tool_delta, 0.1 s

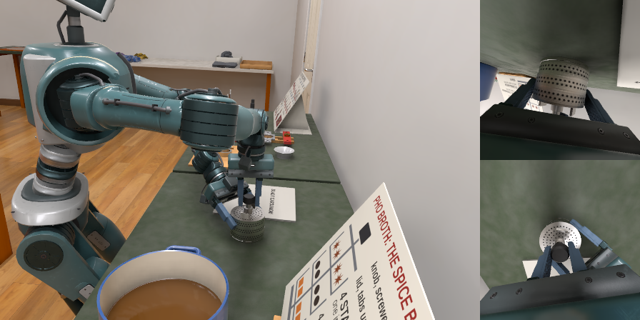R 41 431 844, 1 100 -1, -100 1 -4, 31. L 37 484 847, 58 50 -65, 75 -1 66, 88. Base. Camera 531, 2 36 93, 100 -4 0

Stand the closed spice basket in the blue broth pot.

R500500500500500501491 L499500500499500499492
